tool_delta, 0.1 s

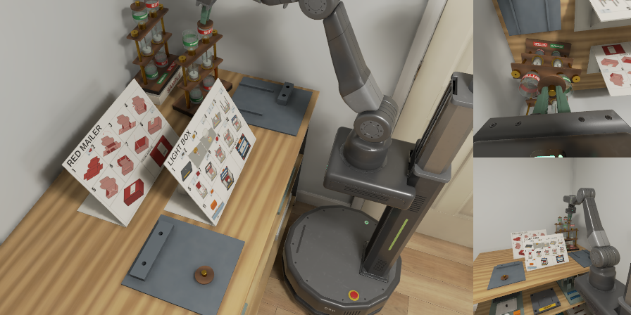R -115 765 1303, -23 97 9, -36 0 -93, 14. Base. Camera 1165, 0 76 65, 100 0 0

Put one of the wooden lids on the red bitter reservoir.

R475456503501500501486 B500500500
